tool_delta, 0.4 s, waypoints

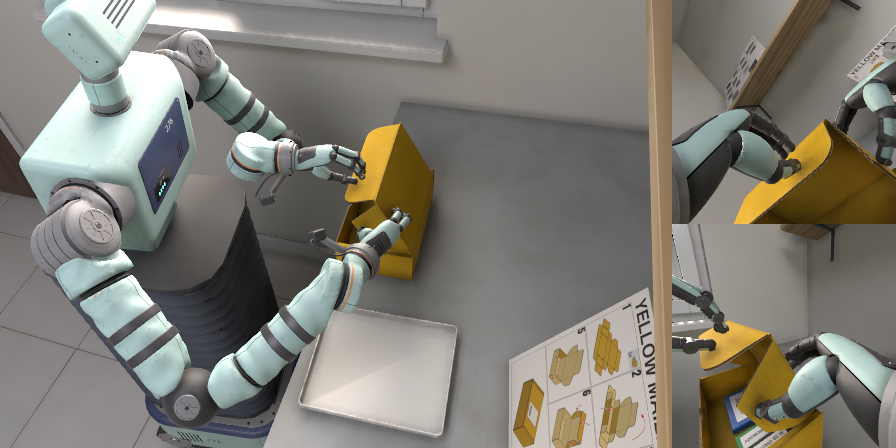R 5 798 682, -8 56 83, 92 -28 28, 56, tips 13 5 105, 17 74 105, 4 74 105. L -33 742 748, 77 63 -9, -62 78 8, 10, tips 13 -29 104, 18 -52 105, 3 -52 105. Base. Camera 952, -7 76 65, 100 9 0

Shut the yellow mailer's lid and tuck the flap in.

R498485507515494503499t499500500i500498500m500499500 L498550516535514508504t500503501i500499500m500500500 B500500500
